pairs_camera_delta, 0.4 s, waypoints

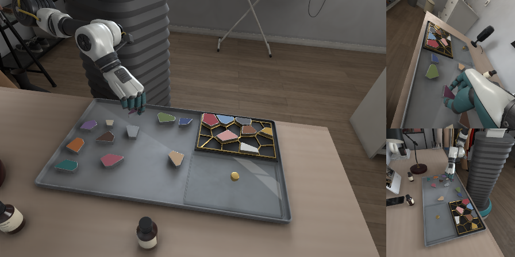R -179 -61 730, -5 71 70, 82 43 -38, 9, tips 15 31 124, 15 65 125, 7 45 63, -10 43 56, -22 42 51. Base. Camera 544, 5 -71 -70

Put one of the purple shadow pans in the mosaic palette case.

position x=+156 y=+44 z=-33 rotation rx=+0.5 ry=-6.8 rz=-6.4 grip=-9 thumb thumb_x=+1 thumb_y=+11 thumb_z=-3 index index_x=+1 index_y=-11 index_z=-3 ring ring_x=-1 ring_y=+0 ring_z=+0 little little_x=+0 little_y=+0 little_z=+0
